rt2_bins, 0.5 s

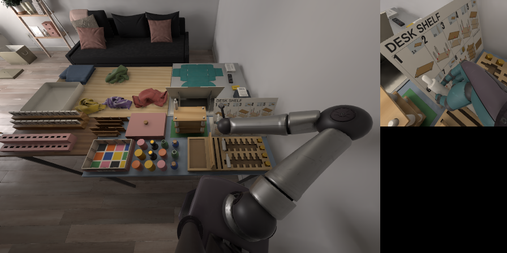R 512 177 182, 28 49 -82, 68 -71 -19, 10, tips 15 28 124, 15 62 126, 7 45 63, -10 43 56, -22 42 51. Camera 7 180 868, 49 20 -84, 38 -92 0

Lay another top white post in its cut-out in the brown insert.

0 107 81 94 80 179 100 255 128 128 128 128 128 128 128 128 128 128 128 128 128 128 128
